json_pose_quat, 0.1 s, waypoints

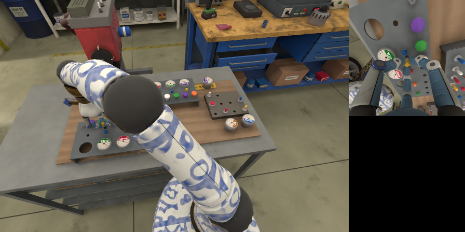R 435 378 986, -2 -1 -100, 71 -71 -1, 11, tips 0 -13 146, 12 7 146, -12 7 146. Base. Camera 13 140 1543, 60 -9 -80, -14 -99 0
{"arm": {"position": [0.435, 0.378, 0.986], "rotation": [0.001, -0.924, -0.382, 0.009], "gripper": 0.011, "thumb": [0.000, -0.013, 0.146], "index": [0.012, 0.007, 0.146], "middle": [-0.012, 0.007, 0.146]}, "base": [0.000, 0.000, 0.000]}

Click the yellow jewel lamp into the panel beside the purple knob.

{"arm": {"position": [0.430, 0.448, 0.974], "rotation": [0.004, -0.919, -0.394, 0.006], "gripper": 0.008, "thumb": [0.000, 0.007, 0.134], "index": [-0.013, -0.008, 0.128], "middle": [0.013, -0.008, 0.128]}}
